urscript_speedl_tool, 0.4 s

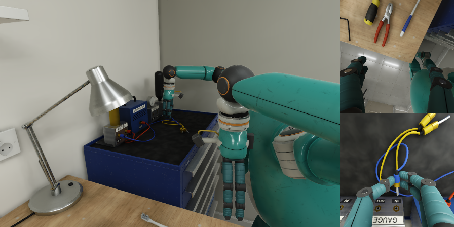R -16 360 1129, -4 100 2, -35 0 -94, 7, tips 0 -13 145, 12 11 147, -12 12 146. L 126 305 406, 0 100 0, 13 0 99, 126, tips 0 75 145, 12 -74 147, -12 -74 147. Base. Camera 418, -1 30 95, 100 2 0

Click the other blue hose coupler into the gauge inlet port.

speedl(in_tool([-0.025, -0.003, 0.002, 0.00, 0.00, 0.01]), a=5) # right
rq_move(255) # right
set_thumb([0.000, 0.000, 0.000]) # right
set_index([0.000, 0.000, 0.000]) # right
set_middle([0.000, 0.000, 0.000]) # right
speedl(in_tool([0.000, 0.000, 0.000, 0.00, 0.00, 0.00]), a=5) # left
rq_move(0) # left
set_thumb([0.000, 0.000, 0.000]) # left
set_index([0.000, 0.000, 0.000]) # left
set_middle([0.000, 0.000, 0.000]) # left
set_base([0.000, 0.000, 0.000])
